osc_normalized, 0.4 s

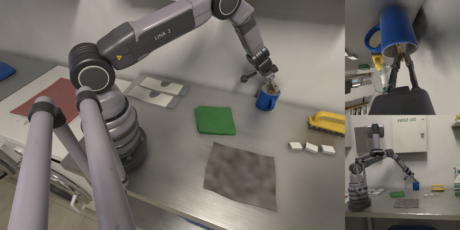R 672 -44 111, 62 -19 -76, 30 96 0, 11. Camera 14 -426 569, 30 64 -71, 91 -42 0

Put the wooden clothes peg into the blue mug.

[0.000, 0.001, -0.141, 0.000, 0.000, 0.000, 0.42]
